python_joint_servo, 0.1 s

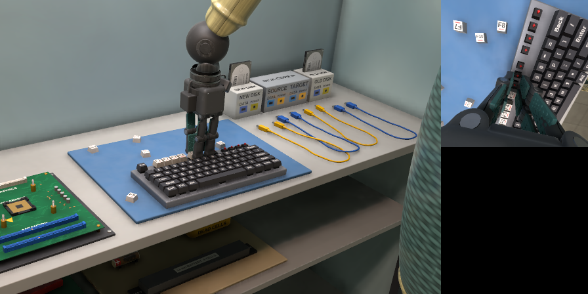R joints 136 -8 22 108 -19 -30 140, 668 26 51, 0 -1 -100, -98 20 0, 15. Torso joints 584. Base. Camera -138 889 616, 59 -68 -43, -73 -68 8
arm.servo_j([2.381, -0.146, 0.388, 1.880, -0.339, -0.532, 2.447])
arm.gripper.move(0.015)
torso.move(0.584)
base.move(0.000, 0.000, 0.000)

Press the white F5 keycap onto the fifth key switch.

arm.servo_j([2.382, -0.145, 0.390, 1.881, -0.338, -0.533, 2.447])
arm.gripper.move(0.008)
